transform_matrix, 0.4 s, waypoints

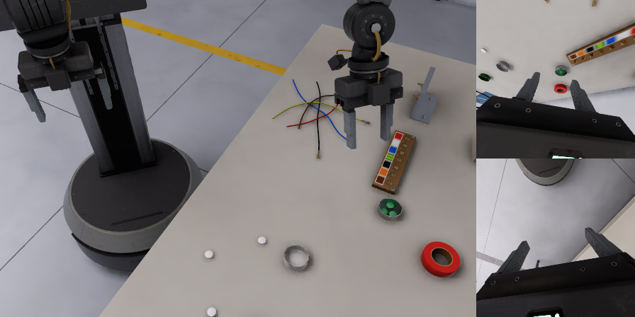R 457 -4 185, 0 0 -100, 0 100 0, 110. L 641 513 132, 42 0 -91, -1 100 0, 60. Camera 1111 126 716, -63 18 -75, 28 96 -1
right matrix: -1.000 -0.001 0.000 0.457 -0.001 1.000 -0.001 -0.004 0.000 -0.001 -1.000 0.185; gripper: 0.110
left matrix: -0.908 -0.006 0.420 0.641 -0.005 1.000 0.003 0.513 -0.420 0.001 -0.908 0.132; gripper: 0.060

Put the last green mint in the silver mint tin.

done
